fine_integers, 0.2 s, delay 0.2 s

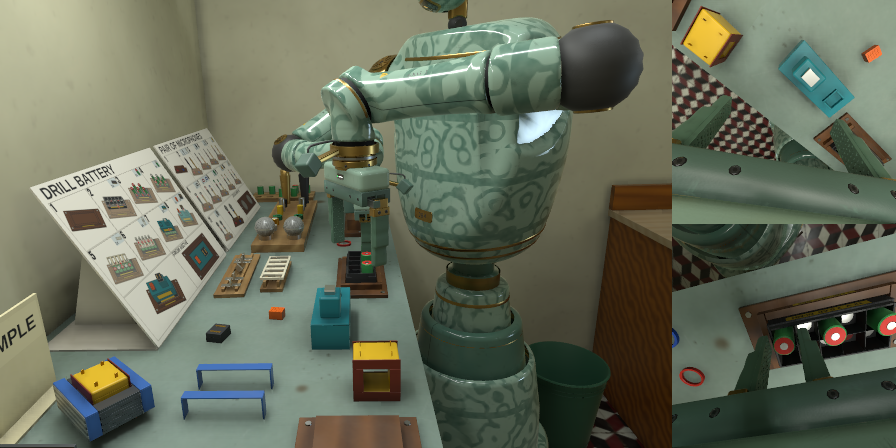R 280 -33 853, 0 0 -100, 50 86 0, 30. L 449 219 960, 0 0 -100, 0 -100 0, 110. Base. Camera 789 810 1198, -44 -85 -29, -88 47 -3
27976,-3270,85263,-8158,-30288,-3,3005,44870,21933,96014,-31410,2,16,11000,0,0,0

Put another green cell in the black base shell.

28124,-3166,89973,-8163,-30275,6,3004,44873,21931,96012,-31409,1,9,11000,7,14,-1
